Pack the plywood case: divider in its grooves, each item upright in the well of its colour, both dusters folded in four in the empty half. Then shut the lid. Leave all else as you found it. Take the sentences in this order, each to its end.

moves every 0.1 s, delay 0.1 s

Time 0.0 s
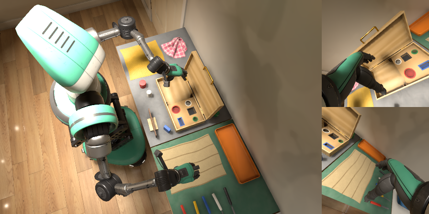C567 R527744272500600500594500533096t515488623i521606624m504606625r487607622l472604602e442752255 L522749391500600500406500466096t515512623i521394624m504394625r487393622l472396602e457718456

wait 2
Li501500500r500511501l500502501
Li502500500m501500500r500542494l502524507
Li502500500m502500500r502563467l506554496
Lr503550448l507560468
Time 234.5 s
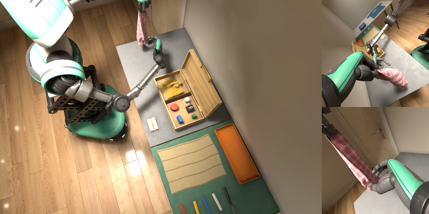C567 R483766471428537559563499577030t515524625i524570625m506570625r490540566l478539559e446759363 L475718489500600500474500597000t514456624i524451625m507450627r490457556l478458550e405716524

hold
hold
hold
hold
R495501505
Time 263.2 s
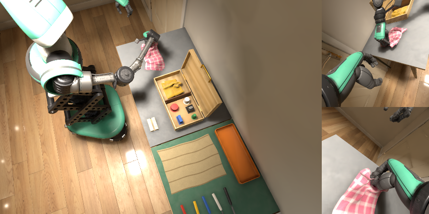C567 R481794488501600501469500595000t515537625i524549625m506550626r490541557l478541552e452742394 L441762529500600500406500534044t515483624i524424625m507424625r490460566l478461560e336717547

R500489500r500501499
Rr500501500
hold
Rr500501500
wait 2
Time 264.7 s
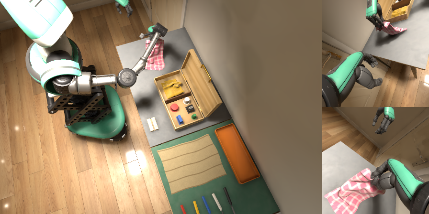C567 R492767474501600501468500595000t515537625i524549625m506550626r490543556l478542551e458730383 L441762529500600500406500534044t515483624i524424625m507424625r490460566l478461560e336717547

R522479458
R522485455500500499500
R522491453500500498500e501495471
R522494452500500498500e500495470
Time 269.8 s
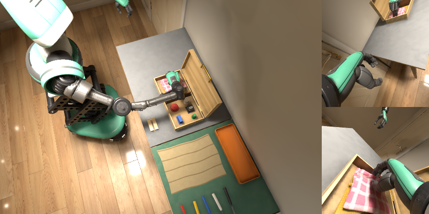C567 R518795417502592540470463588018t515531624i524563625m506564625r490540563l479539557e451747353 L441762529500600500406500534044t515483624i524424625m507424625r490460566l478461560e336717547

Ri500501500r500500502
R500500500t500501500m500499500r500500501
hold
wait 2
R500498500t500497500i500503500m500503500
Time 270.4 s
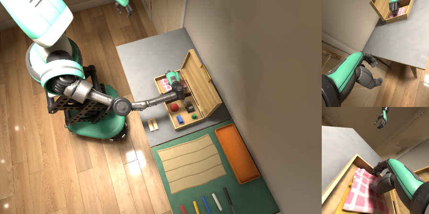C567 R518795417502592540470463588028t515525624i524568625m506568625r490540566l479539559e451747353 L441762529500600500406500534044t515483624i524424625m507424625r490460566l478461560e336717547

R500490500
R500480499e502492492
R500472499e502489490
R499469499e503489490
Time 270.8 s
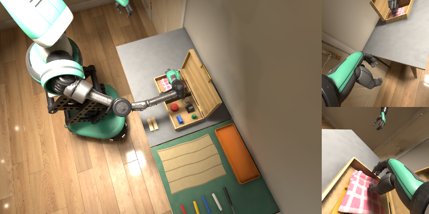C567 R518789417502592540470463588034t515523624i524571625m506571625r490540566l479539559e451746351 L441762529500600500406500534044t515483624i524424625m507424625r490460566l478461560e336717547

R499471500e502491493
R500476500
R500486499
hold
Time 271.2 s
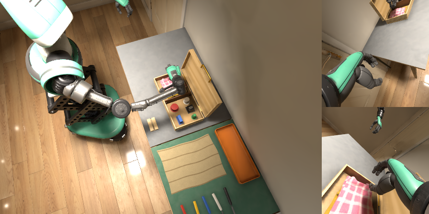C567 R518778417502592540470463588034t515522624i524571625m506571625r490540566l479539559e452742348 L441762529500600500406500534044t515483624i524424625m507424625r490460566l478461560e336717547

hold
hold
R501492497502505500500t500505500i500495500m500495500
R503483493504510500500
R504481490505514499500t500505500i500495500m500495500
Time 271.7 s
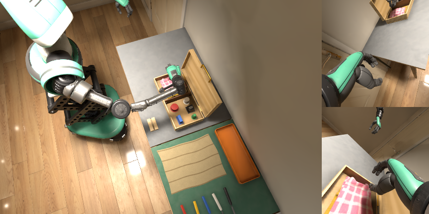C567 R518777416503591541472462588032t515523624i524570625m506570625r490540566l479539559e451741346 L441762529500600500406500534044t515483624i524424625m507424625r490460566l478461560e336717547

R505483489506517499500t500504500i500496500m500496500
R506484488507518499500t501506499i500497499m500497499r500500499
R506484489508518499500t500501500i500498500m500498500r499500500
R506484489507517499500t500504499i500497500m500497499r500500499
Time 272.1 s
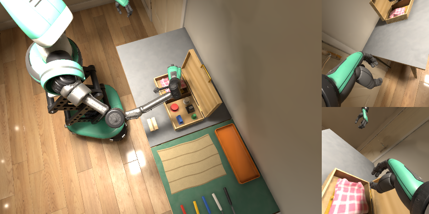C567 R521769412515587546493454589019t515530624i524564625m506564625r490540566l479539559e445742334 L441762528500600500406500534044t515483624i524424625m507424625r490460566l478461560e336717547

R507485489507517499500t501511497i499494499m500494498r500501498l500501498e484494476
R508484489507518499500t500501500i500499500m500499500r500500501l500500501
R508484490507518499500t499496501i500502500m500502501r500500501l500500501
R510484491507518498500t499493502
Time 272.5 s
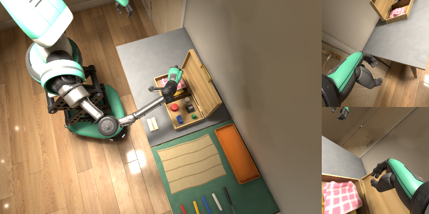C567 R525761407529582549515445582007t516537622i523560625m506560624r490540565l479539558e438740324 L441762529500600500406500534044t515483624i524424625m507424625r490460566l478461560e336717547

R512484491507517498500
R515483492507517499500
R517483493506518499500
R520483494505517499500
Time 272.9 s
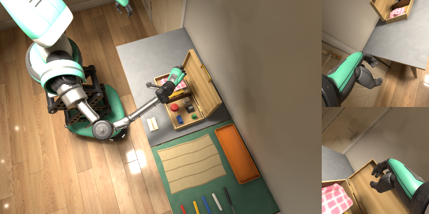C567 R530754403544576548534437570017t515530624i524563625m506563625r490540566l479539560e433737318 L441762529500600500406500534044t515483624i524424625m507424625r490460566l478461560e336717547

R521483495505516499500
R520486496505514499500
R516487497505512499500
R515489497504510499500
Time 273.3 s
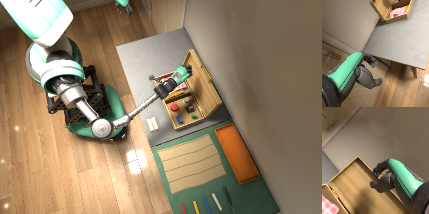C567 R540747401556571542547431555017t515530624i524563625m506563625r490540566l479539560e435730317 L441762529500600500406500534044t515483624i524424625m507424625r490460566l478461560e336717547

R516489497504510499500
R521486495505514499500
R526482494506517499500
R528481493507518499500
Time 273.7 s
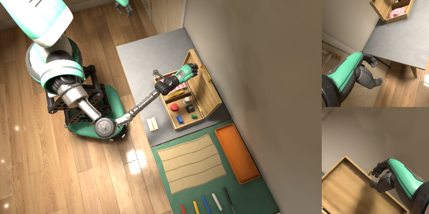C567 R547741400563568537554427542017t515530624i524563625m506563625r490540566l479539560e438736322 L441762528500600500406500534044t515483624i524424625m507424625r490460566l478461560e336717547

R525483494506517499500
R515490496504511499500
hold
hold
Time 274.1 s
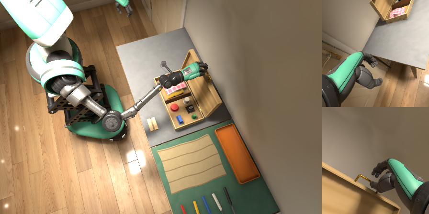C567 R557734398571564528560423523017t515530624i524563625m506563625r490540566l479539560e442747333 L441762529500600500406500534044t515483624i524424625m507424625r490460566l478461560e336717547

R500499500
hold
R501501501
R506506503
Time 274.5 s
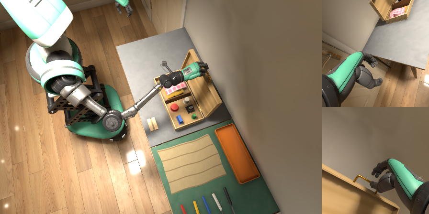C567 R557734398572564528560423523017t515530624i524563625m506563625r490540566l479539560e442747334 L441762528500600500406500534044t515483624i524424625m507424625r490460566l478461560e336717547

R513511506t500503500i500499500m500498500
R516514508t500506500i500497500m500496500
R516515507m500495500
R511510505t500505500i500496500m500495500
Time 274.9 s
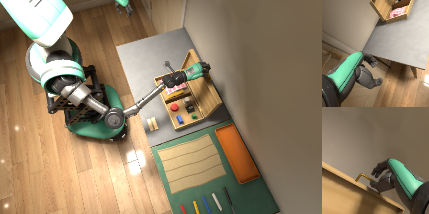C567 R562738400572564528560423523013t515533624i524562625m506561625r490540566l479539560e444748338 L441762529500600500406500534044t515483624i524424625m507424625r490460566l478461560e336717547

R505503502t500500499i500496500m500495500
R502500500t500499500i500496500m500495500
R500500500i500496500m500495500
R491500497i500496500m500496500
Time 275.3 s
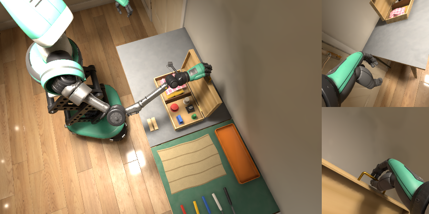C567 R565741401572564528560423523006t515535624i524557625m506555625r490540566l479539560e446748341 L441762529500600500406500534044t515483624i524424625m507424625r490460566l478461560e336717547

R480498492i500496500
R469496486i500496500m500499500
R461497482500500499500t500505499i499499500m500498499l500500499
R458502481501500499500t501510497i499498498m499496497r500500497l501500497
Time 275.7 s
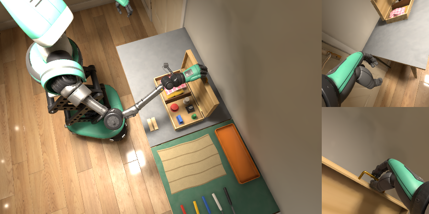C567 R557740398572564528559423523003t515534625i524553626m506552626r490540566l479539560e440751335 L441762529500600500406500534044t515483624i524424625m507424625r490460566l478461560e336717547

R458506481501501499500m499496498
R459510482t501507498i500498499m500496499r500500497l501501497
R459513482500500499500t500505499r500500497l501500498
R460517482500500498500l500500498
